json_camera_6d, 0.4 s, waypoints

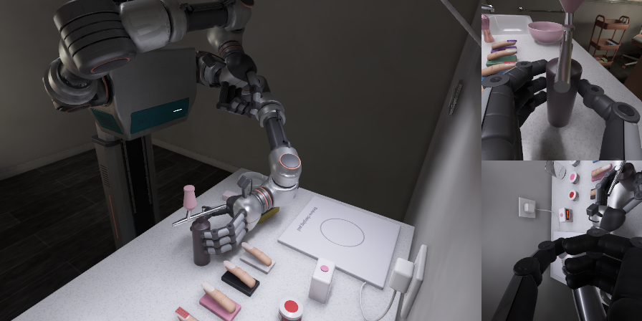R 22 -109 651, 26 90 -34, -69 42 59, 0, tips 0 0 145, 23 11 108, 0 12 108, -23 11 108. L -81 160 636, -79 38 -48, -60 -37 70, 34, tips 0 27 144, 23 -24 147, 0 -25 147, -23 -25 147. Camera 1377, 3 -90 -44
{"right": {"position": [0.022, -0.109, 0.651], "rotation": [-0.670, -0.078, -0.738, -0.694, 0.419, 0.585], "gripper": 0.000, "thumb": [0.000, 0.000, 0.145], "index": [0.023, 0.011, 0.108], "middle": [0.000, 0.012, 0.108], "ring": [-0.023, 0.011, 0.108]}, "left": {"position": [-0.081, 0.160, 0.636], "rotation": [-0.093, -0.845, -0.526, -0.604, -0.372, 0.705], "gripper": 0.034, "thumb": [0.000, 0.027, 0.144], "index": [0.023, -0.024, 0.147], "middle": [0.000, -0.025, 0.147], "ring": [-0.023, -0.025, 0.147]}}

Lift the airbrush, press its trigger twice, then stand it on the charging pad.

{"right": {"position": [0.024, -0.102, 0.651], "rotation": [-0.665, -0.075, -0.743, -0.697, 0.422, 0.580], "gripper": 0.000, "thumb": [0.000, 0.000, 0.145], "index": [0.023, 0.011, 0.109], "middle": [0.000, 0.011, 0.108], "ring": [-0.023, 0.011, 0.109]}, "left": {"position": [-0.046, 0.117, 0.629], "rotation": [-0.084, -0.839, -0.537, -0.677, -0.348, 0.649], "gripper": 0.019, "thumb": [0.000, 0.005, 0.137], "index": [0.023, -0.013, 0.143], "middle": [0.000, -0.013, 0.144], "ring": [-0.023, -0.013, 0.144]}}
